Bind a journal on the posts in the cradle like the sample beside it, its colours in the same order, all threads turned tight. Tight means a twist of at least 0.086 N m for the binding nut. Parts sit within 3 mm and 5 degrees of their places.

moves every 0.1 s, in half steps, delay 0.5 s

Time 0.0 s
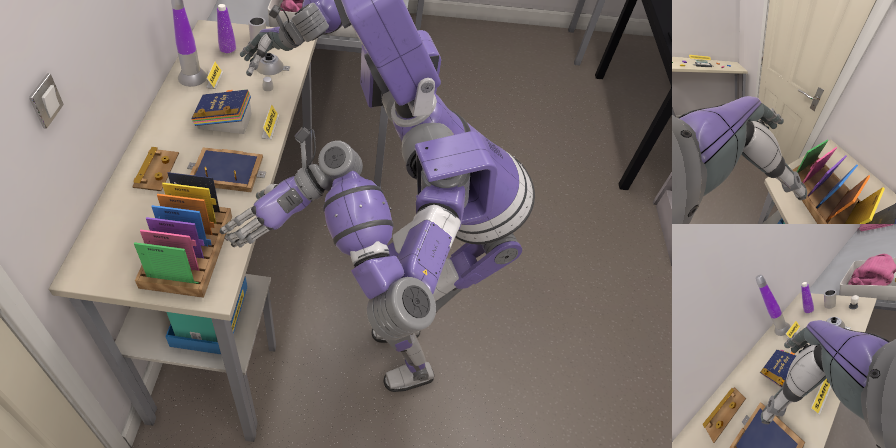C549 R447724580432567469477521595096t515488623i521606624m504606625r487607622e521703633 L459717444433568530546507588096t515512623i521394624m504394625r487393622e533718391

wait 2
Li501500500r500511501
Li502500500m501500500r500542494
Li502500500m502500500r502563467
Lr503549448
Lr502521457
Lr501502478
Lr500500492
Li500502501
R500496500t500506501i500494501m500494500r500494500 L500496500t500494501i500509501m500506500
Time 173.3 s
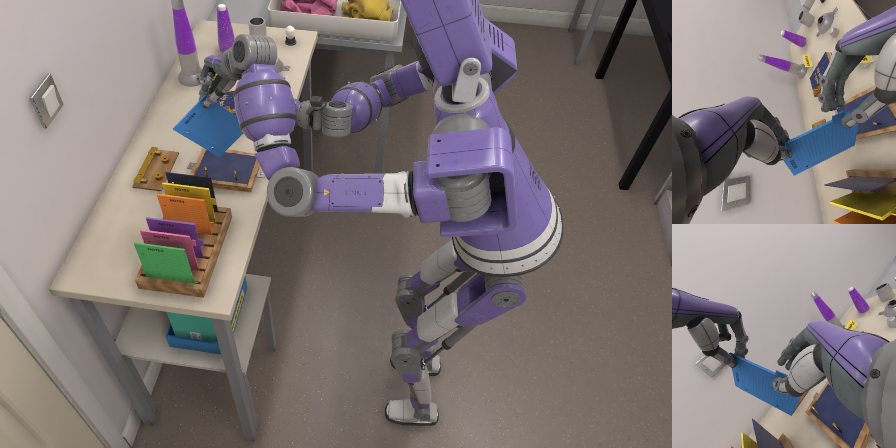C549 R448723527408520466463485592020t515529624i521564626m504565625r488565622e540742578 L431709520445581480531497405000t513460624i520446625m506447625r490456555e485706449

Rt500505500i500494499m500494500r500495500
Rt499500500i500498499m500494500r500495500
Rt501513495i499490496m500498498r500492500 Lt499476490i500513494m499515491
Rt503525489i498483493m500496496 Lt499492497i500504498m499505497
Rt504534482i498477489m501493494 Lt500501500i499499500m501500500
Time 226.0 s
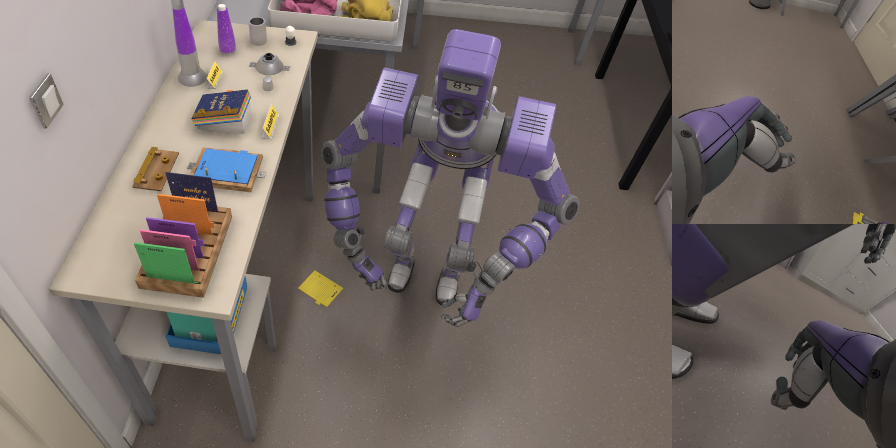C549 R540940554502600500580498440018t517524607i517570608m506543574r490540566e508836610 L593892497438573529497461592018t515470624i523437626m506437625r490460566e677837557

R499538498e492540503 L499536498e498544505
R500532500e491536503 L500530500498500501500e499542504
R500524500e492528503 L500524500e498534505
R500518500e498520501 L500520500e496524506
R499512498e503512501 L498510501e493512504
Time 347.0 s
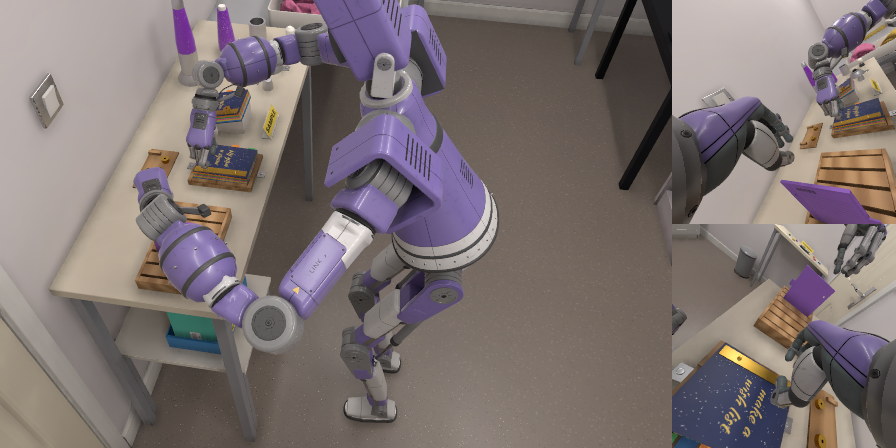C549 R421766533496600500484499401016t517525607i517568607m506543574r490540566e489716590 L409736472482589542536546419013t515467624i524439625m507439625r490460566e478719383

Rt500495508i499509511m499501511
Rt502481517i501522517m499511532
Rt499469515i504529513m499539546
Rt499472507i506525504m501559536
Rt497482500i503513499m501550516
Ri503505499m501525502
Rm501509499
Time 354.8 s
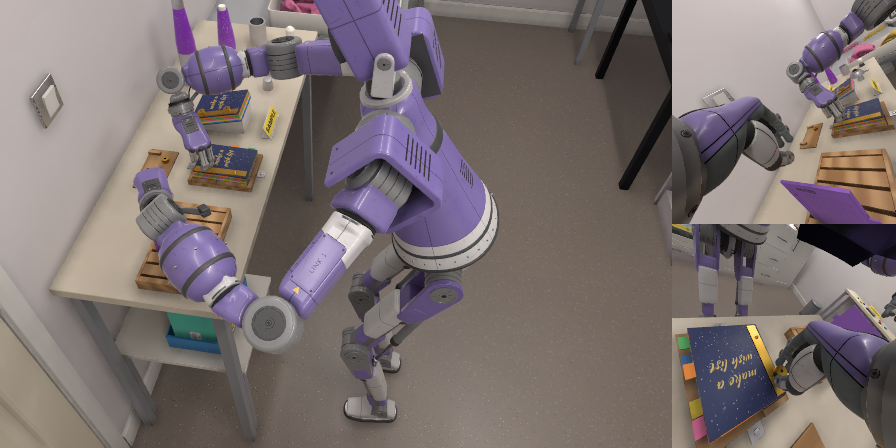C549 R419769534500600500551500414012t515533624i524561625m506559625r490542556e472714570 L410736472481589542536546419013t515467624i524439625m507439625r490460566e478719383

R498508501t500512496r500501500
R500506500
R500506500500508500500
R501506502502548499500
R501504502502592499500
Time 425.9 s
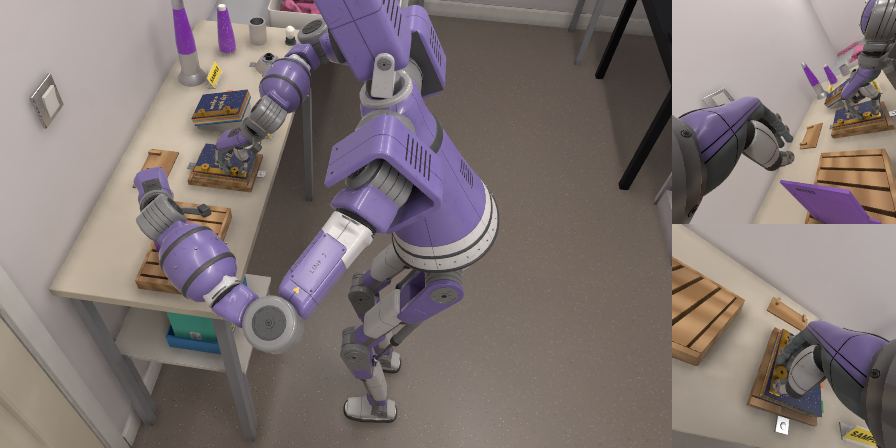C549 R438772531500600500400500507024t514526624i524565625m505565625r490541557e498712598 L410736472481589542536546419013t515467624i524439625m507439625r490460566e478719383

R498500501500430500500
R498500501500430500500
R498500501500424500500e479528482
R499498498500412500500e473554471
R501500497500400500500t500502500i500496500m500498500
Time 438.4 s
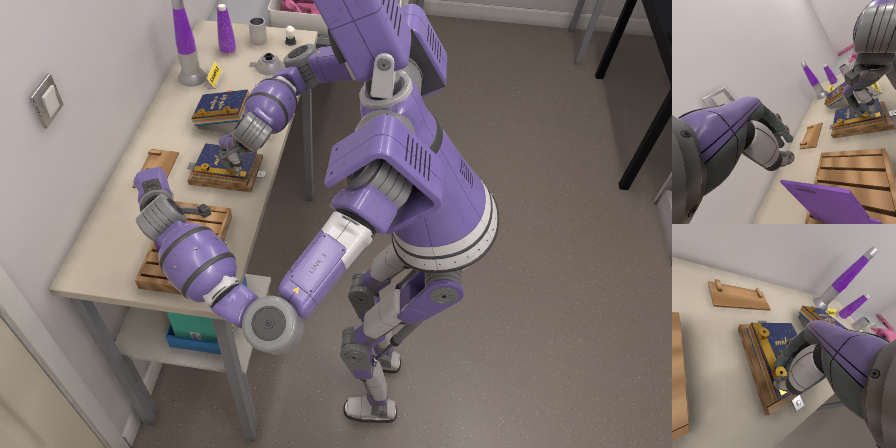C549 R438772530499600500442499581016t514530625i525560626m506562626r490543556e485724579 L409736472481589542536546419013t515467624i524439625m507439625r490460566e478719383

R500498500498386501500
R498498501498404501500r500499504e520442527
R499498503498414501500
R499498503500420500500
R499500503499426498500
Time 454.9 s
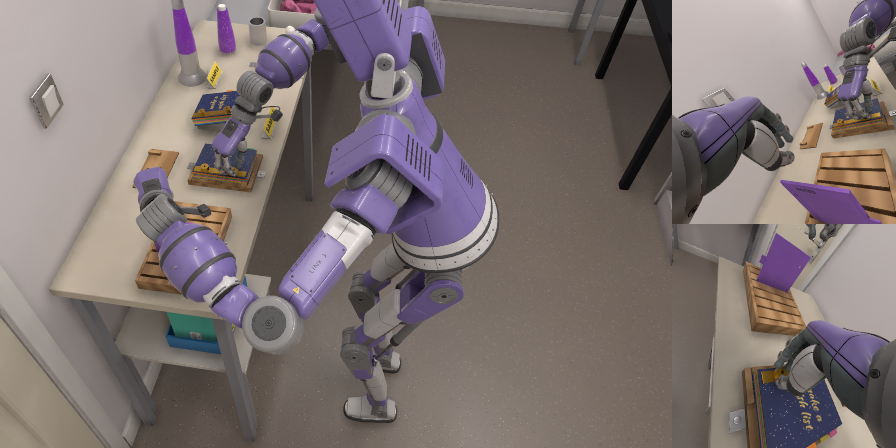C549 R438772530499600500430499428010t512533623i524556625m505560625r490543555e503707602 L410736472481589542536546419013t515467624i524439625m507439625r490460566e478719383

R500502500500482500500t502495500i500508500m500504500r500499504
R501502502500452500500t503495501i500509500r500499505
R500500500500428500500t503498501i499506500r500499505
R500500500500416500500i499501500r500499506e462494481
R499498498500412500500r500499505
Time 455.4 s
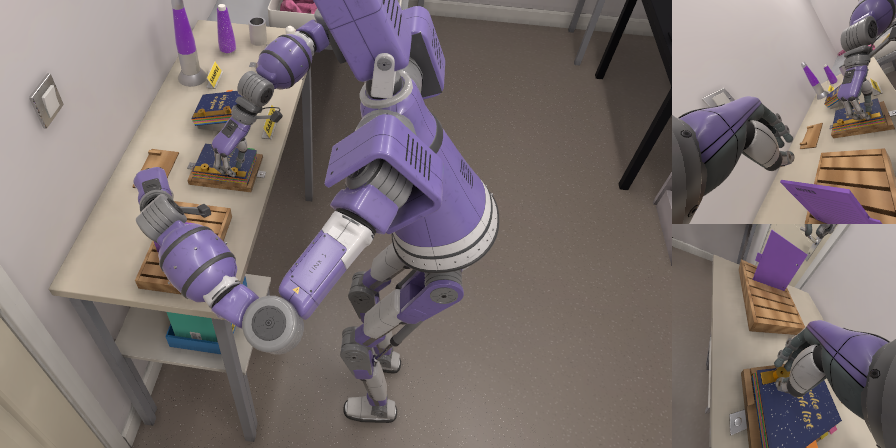C549 R438772531499600500428499431016t511531624i525559625m506563626r490542556e504708602 L410736472481589542536546419013t515467624i524439625m507439625r490460566e478719383

R499498498500408500500
R499498498500406500500t500505500i500497500m500496500r500500502
R499500498500408500500t500506500i500495500m500494500
R499500498500414500500i500495500e441500446
R500500500500448500500t500501500i500495500m500494500
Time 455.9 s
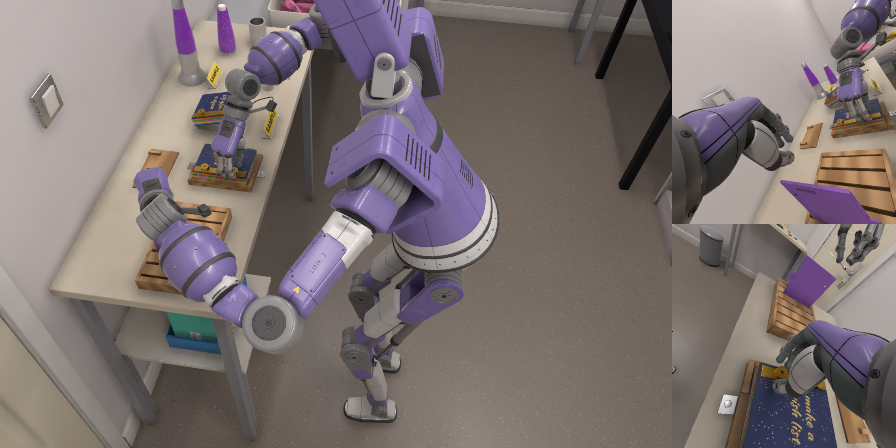C549 R438772531499600500472500404025t514527625i524567625m506567626r490540563e497706599 L410736472482589542536546419013t515467624i524439625m507439625r490460566e478719383

R500500500i500495500m500494500
R502502499502496499500t500501499i500495500m500499499
Ri499494500
Rt500504499i499499500m500497499
Rt501513497i499496498m500492498r500500498
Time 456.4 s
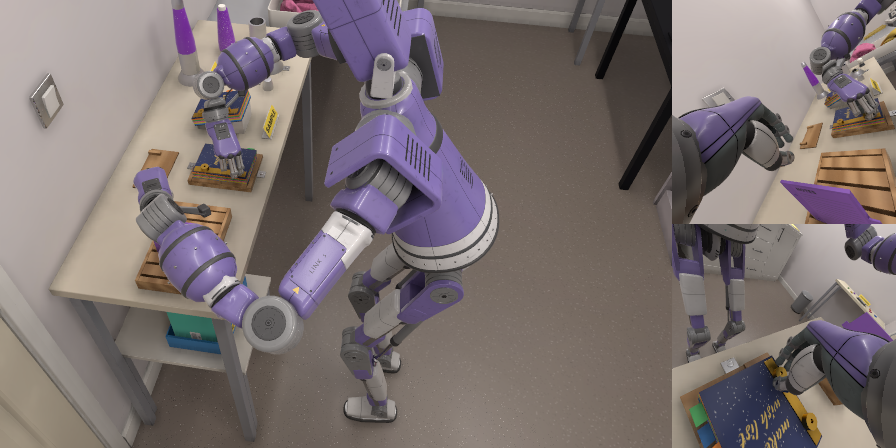C549 R438772531499600499548499412017t515530625i524562625m506561626r490540566e483708587 L409736472481589542536546419013t515467624i524439625m507439625r490460566e478719383

Rt501519494i498493496m499489496r500500497
R500500500501512502500i498492497r500500497
R500502500501554502500r500500497
R498502501500594500500r500500497
R501500502498608501500t502518495r500500497e569486561
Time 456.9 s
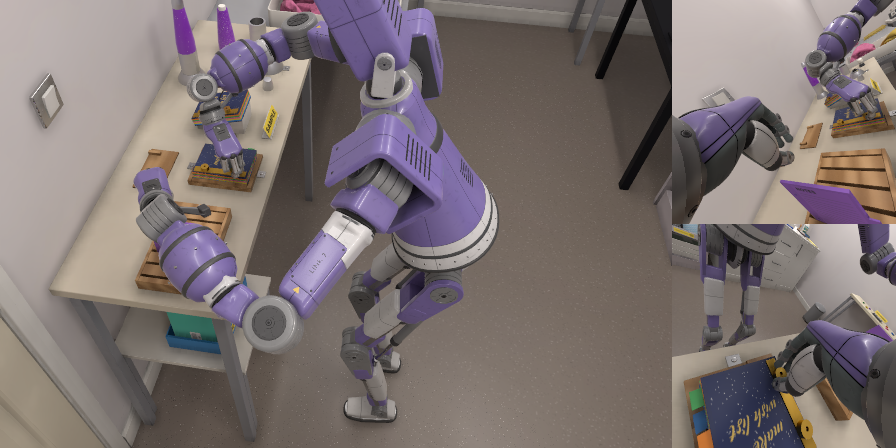C549 R438772530500600500551500414014t515530625i524558626m507559626r490540566e483708587 L410736472482589542536546419013t515467624i524439625m507439625r490460566e478719383

R501500502498604501500t505520494i498490496m500488494r500500497
R498500501498596501500t508521493i498490496m500486493r500501497
R498500501498588501500t510521493m499484493
R498500501498582501500t512521493r500501498e535512516
R498500501498560501500m499484492r500501498
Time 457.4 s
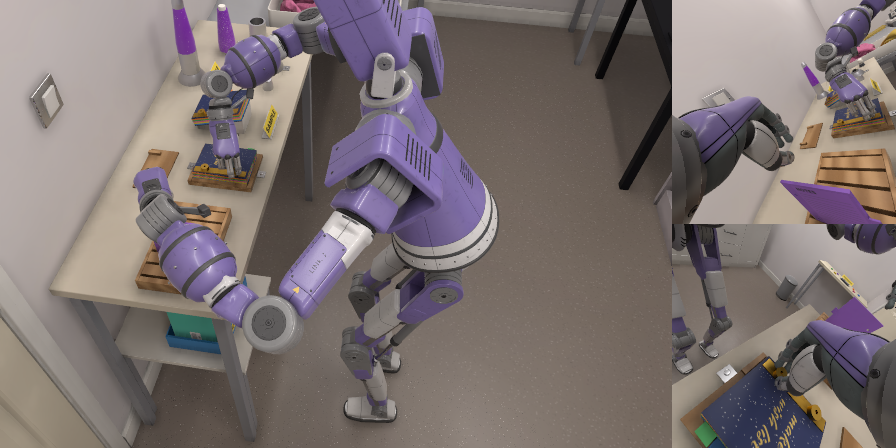C549 R438772531499600501499501400011t510532624i524557625m506559626r490540560e493707596 L410736472482589542536546419013t515467624i524439625m507439625r490460566e478719383

R497500503500528500500t513521493r500501499
R497502503500508500500
Rt515522492r500501499
R499502503t513520494m498485493
R499502503500498500500t506509498i499496498m499493497r500501500
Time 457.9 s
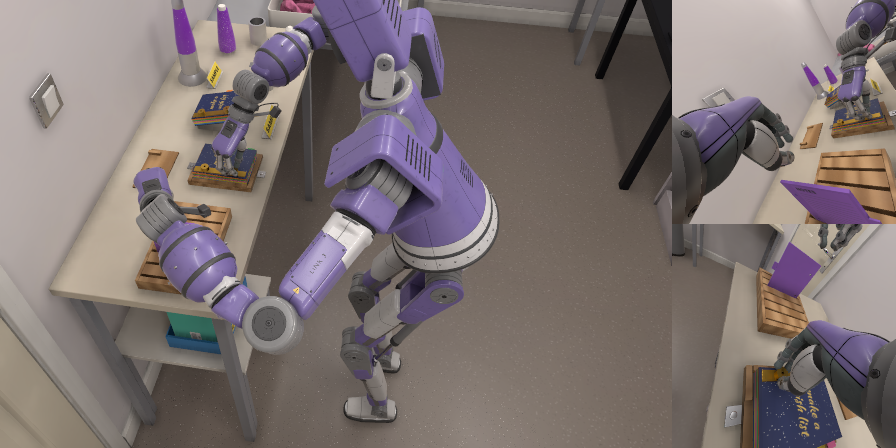C549 R438772530499600500433499426009t508533623i524555625m506560627r490542557e503707602 L410736472481589542536546419013t515467624i524439625m507439625r490460566e478719383

R503502501499494498500t498500500i500498500m500501501r500499501
Rt498499499i500499499m501502500
R502502499500498500500t499499500i499500500m500502500
R500488500t500498499i499501499m500502499
R501468502t500499500i500500499
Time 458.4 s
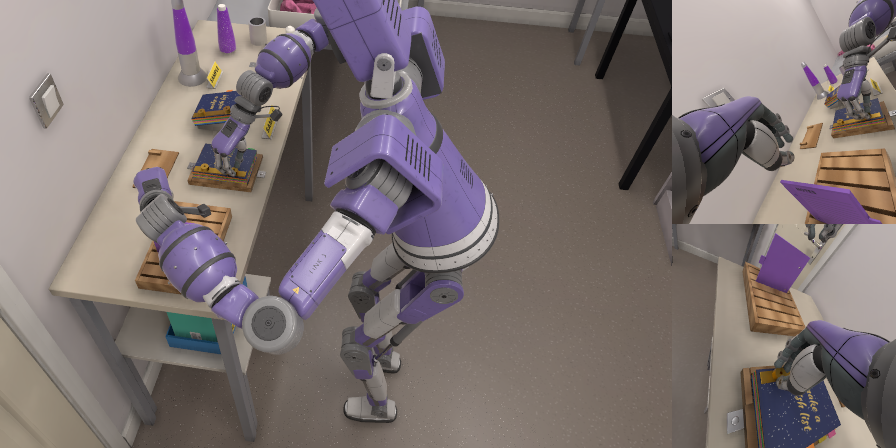C549 R438772531499600500431499427011t510532624i525558625m507560626r490543556e503707602 L409736472482589542536546419013t515467624i524439625m507439625r490460566e478719383

R502460506t502494500i500507499m500507499r500499502
R504466511t504489501i500513501m500511500r500499505
R508462525496498501500t505485501i499518501m499514500r500499505
R514448540495496504500t504483501i499518501m499515500r500499506
R516438552494496506500t503489500m499511499r500500505
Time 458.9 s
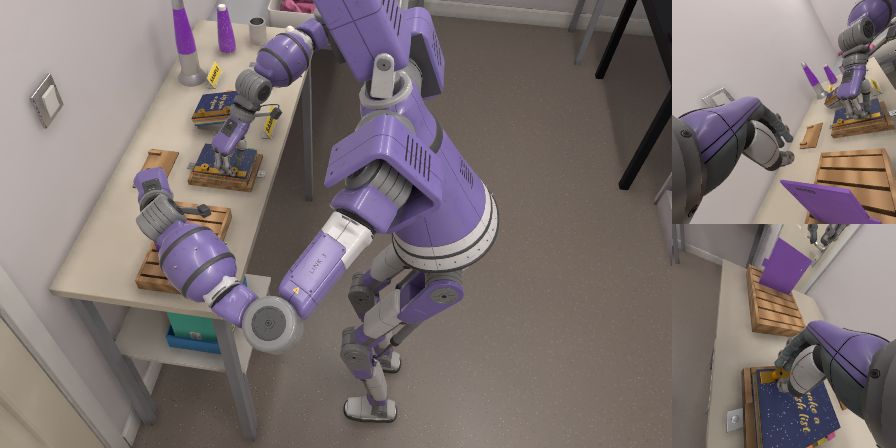C549 R438769531499600499433499426016t508530623i524559625m507563626r490542556e504706603 L409736472482589542536546419013t515467624i524439625m507439625r490460566e478719383

R519438557494496506500
R520444565493496504500i500502500
R523450573491496505500
R523458574490496508500
R525464572492496507500
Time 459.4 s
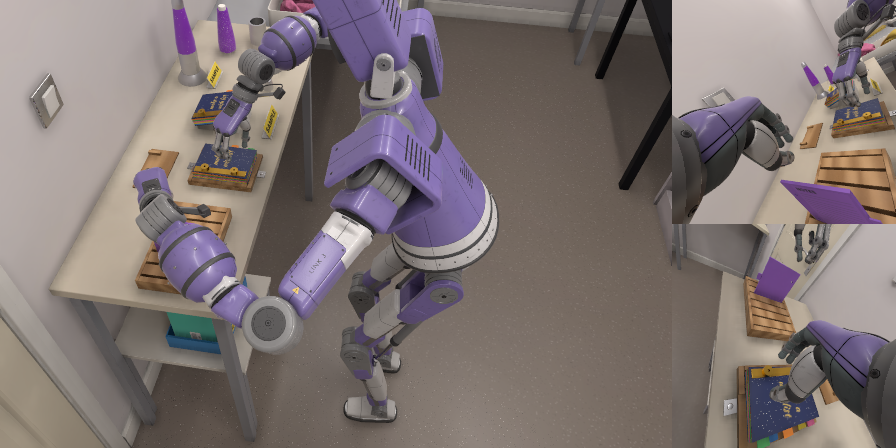C549 R441755540496600496434494425058t514510624i524583626m506583625r490540565e512700608 L410736472482589542536546419013t515467624i524439625m507439625r490460566e478719383

R521470561493496504500
R514480540494496502500
R506490523
R503496508
R500500500500500500500
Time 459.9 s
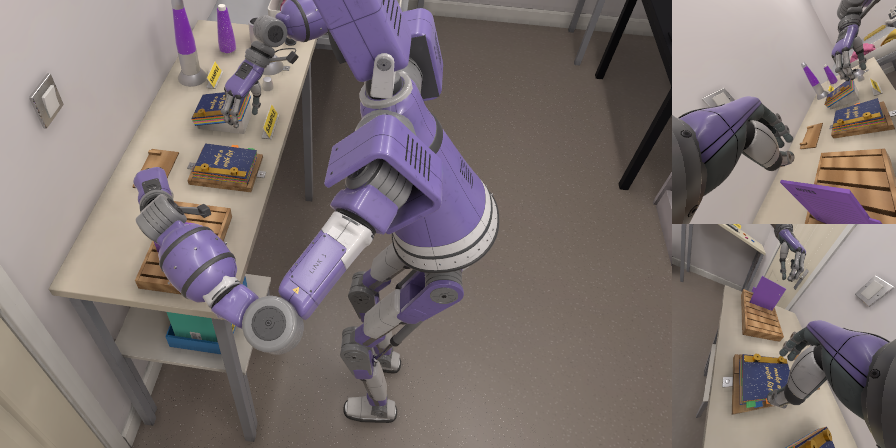C549 R447743558490599488438484423060t515509624i524584626m506585625r490541566e531693612 L410736472482589542536546419013t515467624i524439625m507439625r490460566e478719383

hold
hold
hold
hold
hold
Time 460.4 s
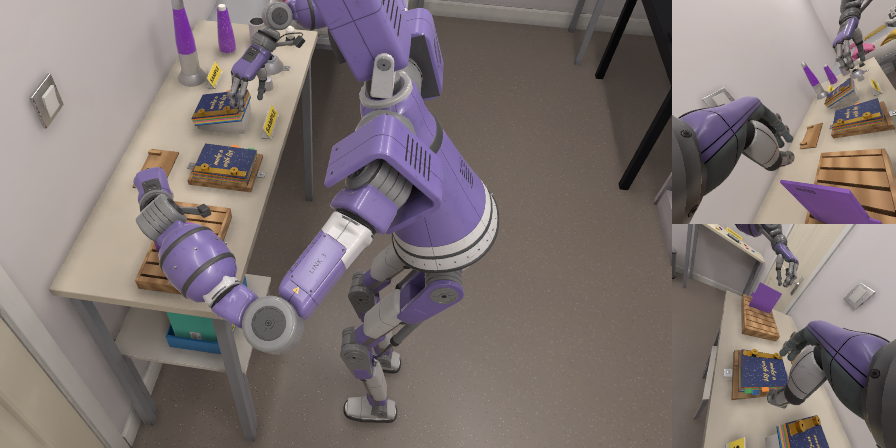C549 R448741562489598486439482423060t515509624i524584626m506585625r490541566e535691612 L409736472482589542536546419013t515467624i524439625m507439625r490460566e478719383

hold
hold
hold
hold
hold
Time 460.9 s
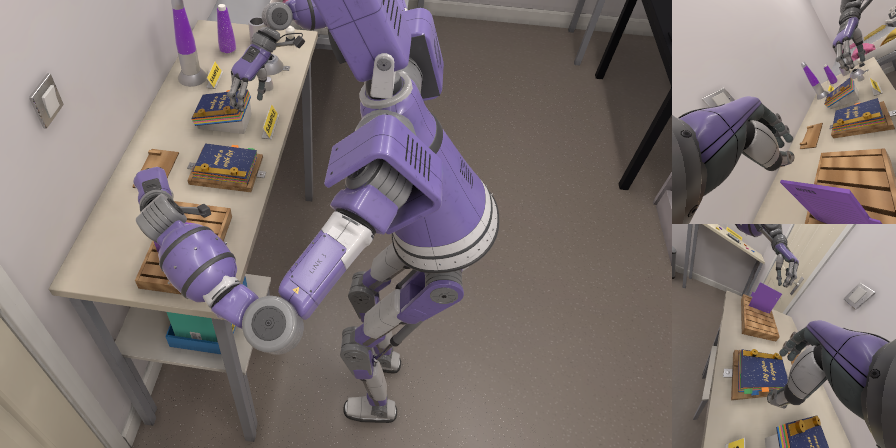C549 R448741562489598486439482423060t515509624i524584626m506585625r490541566e535691612 L409736472482589542536546419013t515467624i524439625m507439625r490460566e478719383

hold
hold
hold
hold
hold
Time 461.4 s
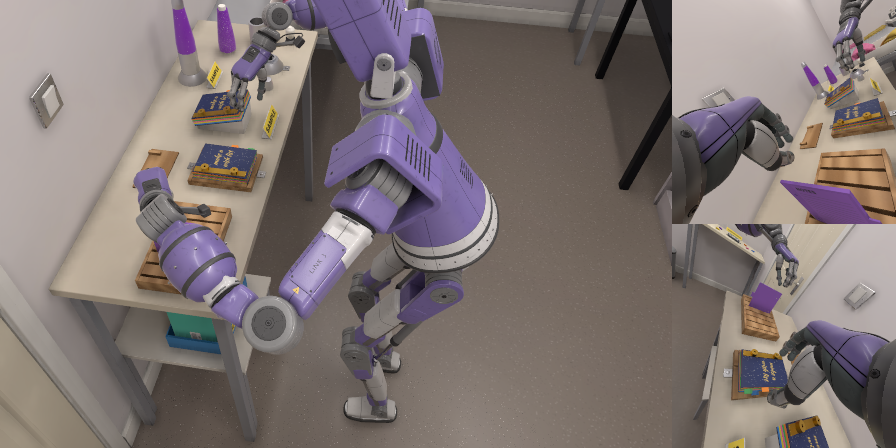C549 R448741562489598486439482423060t515509624i524584626m506585625r490541566e535691612 L409736472481589542536546419013t515467624i524439625m507439625r490460566e478719383

done
